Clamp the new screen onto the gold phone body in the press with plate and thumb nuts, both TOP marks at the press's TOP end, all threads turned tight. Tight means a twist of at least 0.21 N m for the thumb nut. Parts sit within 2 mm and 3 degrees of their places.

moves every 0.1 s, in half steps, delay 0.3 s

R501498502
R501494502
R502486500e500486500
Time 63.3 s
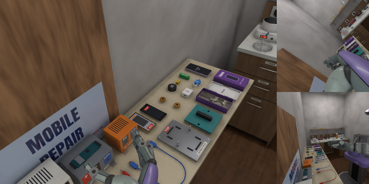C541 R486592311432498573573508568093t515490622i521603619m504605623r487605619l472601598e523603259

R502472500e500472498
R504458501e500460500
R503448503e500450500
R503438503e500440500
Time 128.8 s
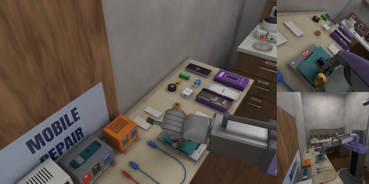C541 R531670372496600494554507584031t515525622i524571623m506570623r492531578l482532570e544616339

R514498462i499493500m500499500
R496500466i499490499
R480500472i498487499
R468500486i499487499
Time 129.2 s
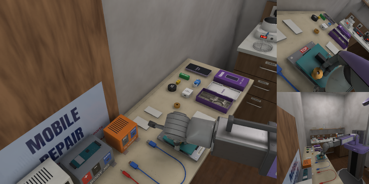C541 R534669367496600494554507584034t515525622i525578623m506570623r492531578l482532570e547616334

R461500501i500488499
R457500514i501494499
R462500521i501501500
R470498528i501505501
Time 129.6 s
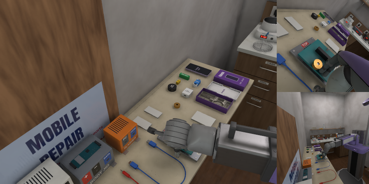C541 R530670363496600494554507584029t515525622i522566623m506570623r492531578l482532570e542616332

R477500533i501506501
R493500537m501505501
R508500535m501506502
R524500527m501507502
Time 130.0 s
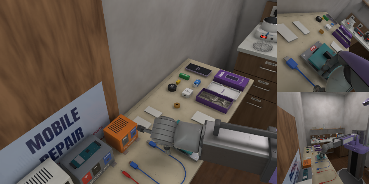C541 R522669367496600494554507584027t515525622i523567623m506566622r492531578l482532570e535616336

R535500515m500507502
R541500500m500508502
R544500488m499506501
R535502492m498500500
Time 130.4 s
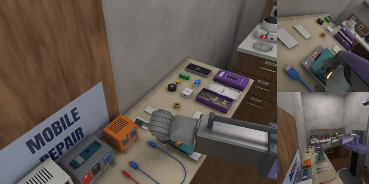C541 R523670373496600494554507584029t515525622i523569623m507568622r492531578l482532570e538616340

R522504503m498496499
R513504507m499495499
Rm500496499
Rm500497499
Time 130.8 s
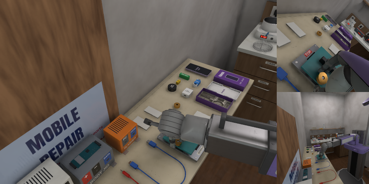C541 R530670372496600494553507584033t515525622i524570623m507576624r492531578l482532570e544616340

hold
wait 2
R501488504500498500500t500497500i500504500m500503500
R503474513500494500500t500494500i500506500m500506500
R505456536500484500500
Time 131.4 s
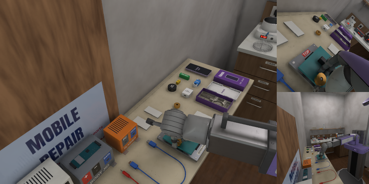C541 R531671373496600494554507584030t515525622i524570623m506570623r492531578l482532570e544617340

R510444560500468500500
R512446577500448500500
R514460584500432500500
R513478581500418500500
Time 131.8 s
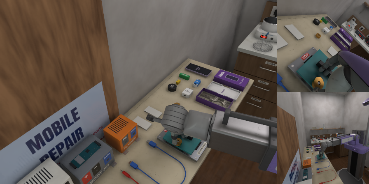C541 R531665378497600494547507588041t515520622i524575623m506575623r492531578l482532570e547610345

R512490575501406502500
R511496571501400502500
R511498571501398502500
R511498571501398502500
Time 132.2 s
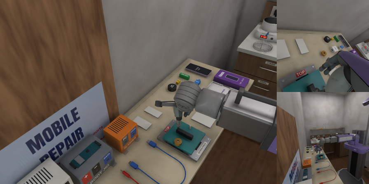C541 R533658392500600492508508599042t515519622i524576623m506576623r492531578l482532570e556606354

R512498569501402502500
R510498568501402502500
R510500568500402502500
R509500570500400502500
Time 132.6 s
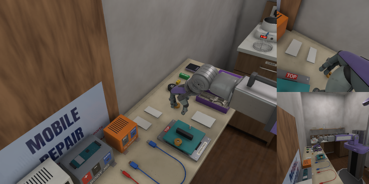C541 R535658408506600494435508576042t515519622i524576623m506576623r492531578l482532570e572606377

R510500568500400502500
R510506560500412502500
R507518547498430501500
R503534528498456500500
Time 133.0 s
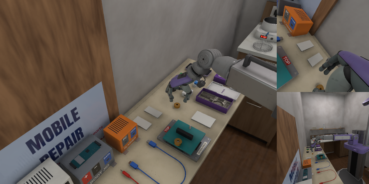C541 R537658422508600499402508517042t515519622i524576623m506576623r492531578l482532570e576606404

R503548513500478500500
R503554503
R502554500
R500542498
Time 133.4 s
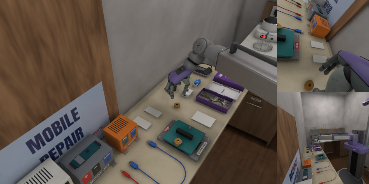C541 R538663431507600502403507475042t515519622i524576623m506576623r492531578l482532570e574611419

R500526498
R500512498
hold
hold
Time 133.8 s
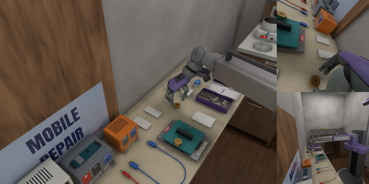C541 R538673431507600502404507474042t515519622i524576623m506576623r492531578l482532570e574619419

hold
hold
hold
R500496498
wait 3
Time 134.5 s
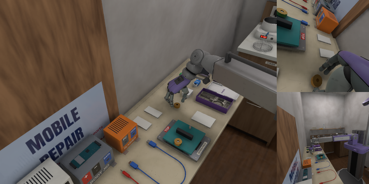C541 R538674431507600502404507474042t515519622i524576623m506576623r492531578l482532570e574620419

R503510497t500505500i500494500m500497500
R505520495498498501500t500506500i500493500m500496500
R505520497i500492500m500496500
R502514499t500505500i500492500m500496500
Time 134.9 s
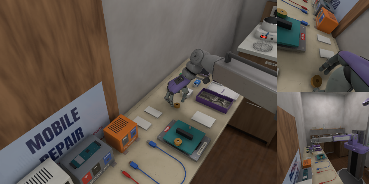C541 R538674431507600502404507474041t515520622i524575623m506576623r492531578l482532570e574620419

R502508499t500504500i500493499m500496500
Rt500504500i500492499m500496500
Rt500499500i500498500m500496500
Rm500496500
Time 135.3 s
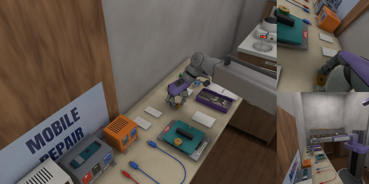C541 R539678430506600501404506473027t515526622i524565623m506570623r492531578l482532570e574623419

Rm500496501
Rm500496501
Rm500495500
Rt501507498i500496499m500498498
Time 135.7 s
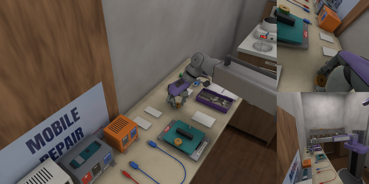C541 R539678430506600501404506473026t514524622i524564623m506566623r492531578l482532570e574623419

Rt502516496i499492498m500494497r500499497l501500498
Rt502523493i498489497m500492496r500499496l502499496
Rr500499496
R500492498i498489497m500491496r500499496l502499496
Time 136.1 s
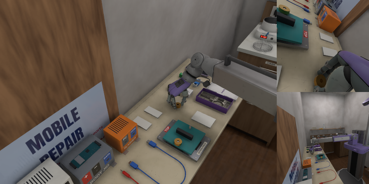C541 R539678430506600501404506473023t515525622i524563623m506564623r492531578l482532570e574623419

R501480496i498488497r500499496l501499496
R503456486502494500500t503521493m499490496r500499496
R506430467506486501500r500499496l501499496
R512416445506472501500t503523492i498487497r500499496l501500496
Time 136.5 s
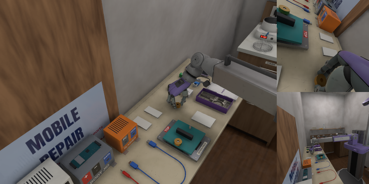C541 R539676430506600501404507473022t514526622i524563623m507564622r492530573l483531565e574622419

R517422424506454501500r500499496
R519440416503434503500t503522492r500499496
R517464414501416502500r500500496l500500498
R517486416500404500500
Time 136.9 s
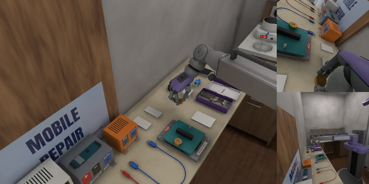C541 R541662421505600506411507456021t514527622i524562623m506563622r492528569l484530560e575610412

R518496418499396498500
R518500420497398497500r499500497l500501499
R516506426497408495500
R511518439497428495500
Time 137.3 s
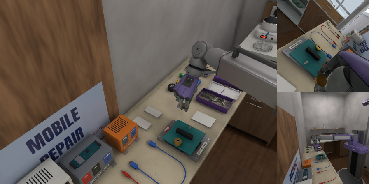C541 R544658403499600509455508411021t514527622i524562623m505563622r492528566l483530558e569606405

R506532460499452496500
R505538481499472496500
R504534493499484496500
R500520498499492496500
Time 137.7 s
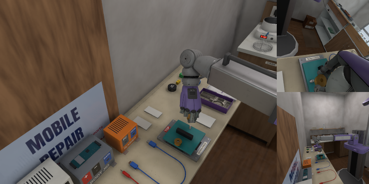C541 R546661391497600507504508400021t514527622i524562623m505563622r492528564l483531556e560609396

R500508500
hold
hold
R504502501
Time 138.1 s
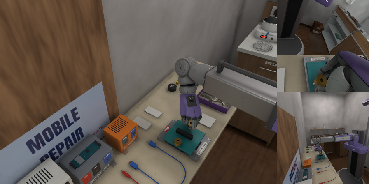C541 R547666390499600507512507401021t514527622i524562623m505563622r492528564l483531556e557613395

R503506503
R503512505
R501514502
R500514500
R500510498500504500500
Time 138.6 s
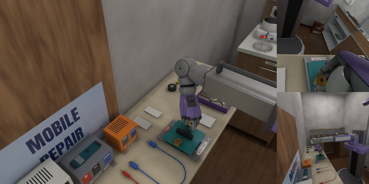C541 R547667391499600507512507401021t514527622i524562623m505563622r492528564l483531556e557615396

R500504500500532500500
R500502500500566500500
R500502502500584500500
R499502504500588500500
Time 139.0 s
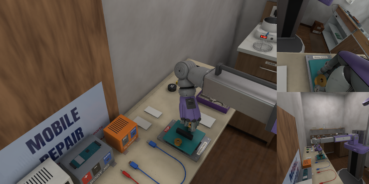C541 R547670391500600507509507401021t514526622i524561623m505563622r492528564l483531556e559616397

R499500504502588500500
R499500504501584502500
R501500504501556502500
hold
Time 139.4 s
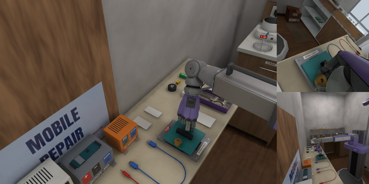C541 R546670391504600506455507411021t514527622i524562623m505563622r492528564l483531556e571616394

R503500505500506500500
hold
hold
R503498505t502511497i499494498m500495498
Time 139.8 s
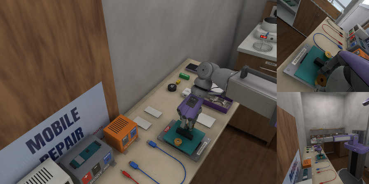C541 R546670391505600505429507430021t514527622i524562623m505564622r492528564l483531556e576616391

R505496505t500499500i500499500m500499500r500501500
R510494511i500501500m500501500r500500501
R513494516r500499500
R504496526t500498500i499499500m500499499r500500499
R491498535t500498500r500500499
